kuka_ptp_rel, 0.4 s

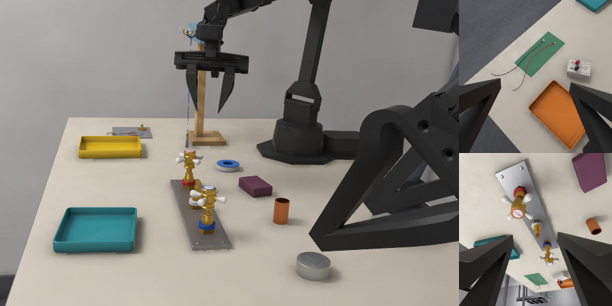R joints 33 -8 113 21 58 -53, 335 -213 176, 9 43 -90, -98 21 0, 42. L joints -40 -24 113 39 85 93, 334 535 277, 48 -41 -77, -70 -71 -6, 66. Camera 440 745 374, -15 -94 -29, -99 14 6

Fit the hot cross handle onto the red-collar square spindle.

END
